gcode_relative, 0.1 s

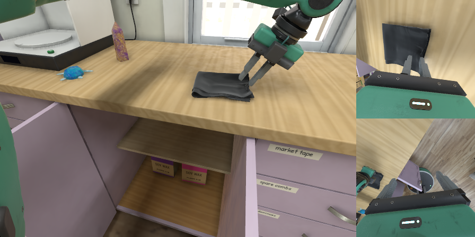R 643 -17 1156, 0 0 -100, 0 -100 0, 110. L 594 295 922, -25 35 -90, 65 -63 -43, 21. Camera 219 -20 1133, 36 71 -61, 88 -47 -2

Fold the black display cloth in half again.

T2 G91 G1 X1.8 Y-2.5 Z9.6 A-2.2 B-1.5 C0.5 S45.8
